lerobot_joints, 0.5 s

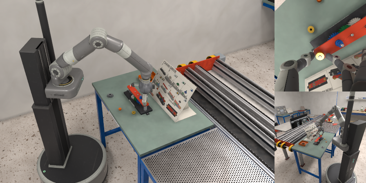R joints 14 44 25 98 -38 50 -75, 629 48 99, 0 0 -100, 8 100 0, 35, tips 0 -30 176, 30 124 157, 0 28 178, -30 122 159. Torso joints 798. Base. Camera 704 -1501 1352, -7 80 -60, 100 9 0
{"j1.pos": 13.5, "j2.pos": 44.0, "j3.pos": 24.6, "j4.pos": 98.2, "j5.pos": -38.5, "j6.pos": 50.3, "j7.pos": -75.0, "grip.pos": 23, "thumb_x.pos": 0.0, "thumb_y.pos": -30.0, "thumb_z.pos": 175.8, "index_x.pos": 30.3, "index_y.pos": 124.5, "index_z.pos": 156.9, "middle_x.pos": 0.0, "middle_y.pos": 27.8, "middle_z.pos": 177.9, "ring_x.pos": -30.3, "ring_y.pos": 122.0, "ring_z.pos": 159.4, "t1.pos": 797.7, "forward.pos": 0.0, "left.pos": 0.0, "turn_left.pos": 0.0}

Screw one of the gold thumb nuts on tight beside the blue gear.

{"j1.pos": 21.7, "j2.pos": 47.3, "j3.pos": 35.8, "j4.pos": 98.2, "j5.pos": -50.7, "j6.pos": 54.1, "j7.pos": -130.4, "grip.pos": 22, "thumb_x.pos": 0.0, "thumb_y.pos": -29.7, "thumb_z.pos": 175.7, "index_x.pos": 30.3, "index_y.pos": 124.3, "index_z.pos": 157.3, "middle_x.pos": 0.0, "middle_y.pos": 27.5, "middle_z.pos": 178.0, "ring_x.pos": -30.3, "ring_y.pos": 125.6, "ring_z.pos": 155.9, "t1.pos": 797.7, "forward.pos": 0.0, "left.pos": 0.0, "turn_left.pos": 0.0}
